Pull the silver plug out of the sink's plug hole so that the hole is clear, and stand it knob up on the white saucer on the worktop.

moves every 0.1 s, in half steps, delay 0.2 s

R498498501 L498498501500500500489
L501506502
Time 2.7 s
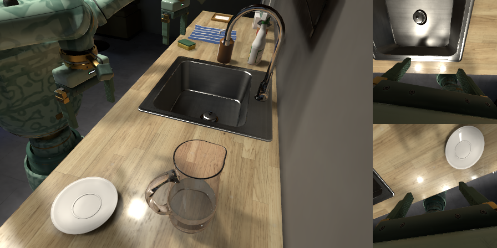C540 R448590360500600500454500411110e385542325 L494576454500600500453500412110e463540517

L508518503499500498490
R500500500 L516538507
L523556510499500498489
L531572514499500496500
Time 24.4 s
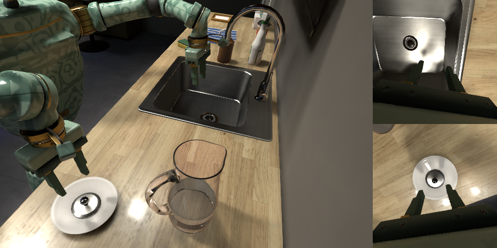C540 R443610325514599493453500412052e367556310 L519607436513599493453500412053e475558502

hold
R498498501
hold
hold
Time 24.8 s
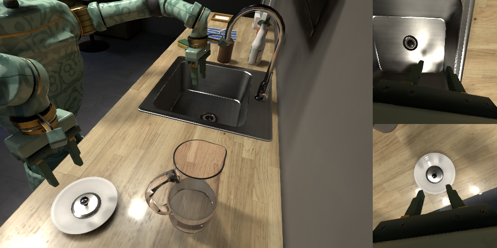C540 R441605326513599493453500412052e365553310 L519607436513599493453500412053e475558502

hold
hold
hold
hold
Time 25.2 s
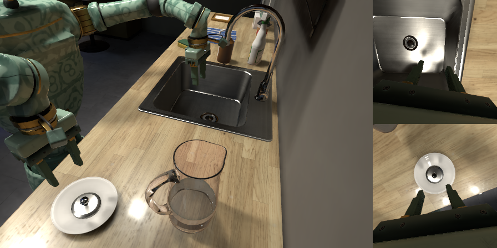C540 R441605326513599493453500412052e365553310 L519607436513599493453500412053e475558502

hold
hold
hold
hold
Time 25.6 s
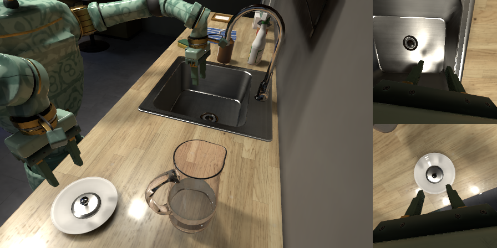C540 R441605326513599493453500412052e365553310 L519607436513599493453500412053e475558502

done
